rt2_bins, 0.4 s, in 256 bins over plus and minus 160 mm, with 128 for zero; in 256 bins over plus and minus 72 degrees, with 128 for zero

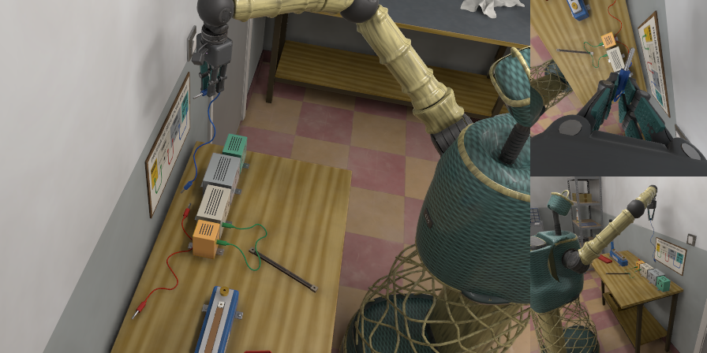R 827 -218 570, 1 -1 -100, 59 -81 1, 13. Camera 930 1011 1518, -15 -68 -72, -99 13 8

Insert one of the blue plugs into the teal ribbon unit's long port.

0 55 121 128 128 128 96 255
